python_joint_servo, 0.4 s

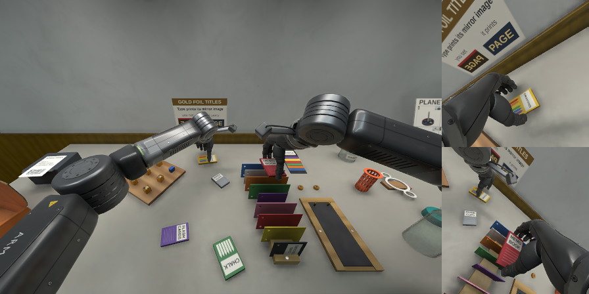R joints 111 47 -80 113 71 -85 60, 529 -164 142, 0 0 -100, 100 9 0, 81, tips 15 -5 124, 21 91 125, 4 92 125, -12 89 122, -27 87 110. L joints 99 9 -83 57 52 -74 60, 721 52 40, 2 0 -100, -99 -17 -2, 65, tips 15 -9 125, 21 -88 125, 4 -88 125, -12 -88 122, -27 -90 109. Torso joints 170. Base. Camera 182 -2 447, 82 -1 -57, -1 -100 0
right.servo_j([1.934, 0.829, -1.398, 1.974, 1.237, -1.483, 1.055])
right.gripper.move(0.081)
right.move_thumb(0.015, -0.005, 0.124)
right.move_index(0.021, 0.091, 0.125)
right.move_middle(0.004, 0.092, 0.125)
right.move_ring(-0.012, 0.089, 0.122)
right.move_little(-0.027, 0.087, 0.110)
left.servo_j([1.725, 0.162, -1.446, 0.987, 0.916, -1.293, 1.044])
left.gripper.move(0.065)
left.move_thumb(0.015, -0.009, 0.125)
left.move_index(0.021, -0.088, 0.125)
left.move_middle(0.004, -0.088, 0.125)
left.move_ring(-0.012, -0.088, 0.122)
left.move_little(-0.027, -0.090, 0.109)
torso.move(0.170)
base.move(0.000, 0.000, 0.000)

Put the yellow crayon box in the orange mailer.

right.servo_j([1.936, 0.829, -1.397, 1.974, 1.238, -1.485, 1.055])
right.gripper.move(0.066)
right.move_thumb(0.015, 0.002, 0.126)
right.move_index(0.021, 0.086, 0.125)
right.move_middle(0.004, 0.090, 0.125)
right.move_ring(-0.012, 0.088, 0.122)
left.servo_j([1.696, 0.160, -1.488, 0.980, 0.910, -1.246, 1.071])
left.gripper.move(0.067)
left.move_thumb(0.015, -0.006, 0.124)
left.move_index(0.021, -0.088, 0.126)
